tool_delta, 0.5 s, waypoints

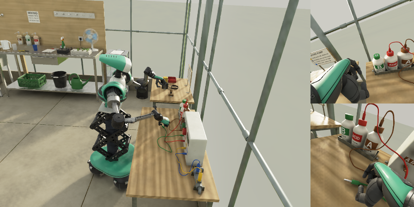R 125 1071 1670, -9 93 35, 97 0 24, 13, tips 18 27 106, 17 67 108, 6 44 74, -10 40 66, -21 39 59. L 107 838 2008, 26 93 -26, -94 19 -27, 14, tips 18 -26 106, 17 -67 108, 7 -43 74, -10 -40 66, -22 -39 59. Base. Camera 1111, 2 45 89, 100 -5 0

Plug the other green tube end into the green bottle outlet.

R499505516503500490492t500503499i501497499m500500499r500500499l500500499 L500500500t500500500i500500500m500500500r500500500l500500500 B500500500
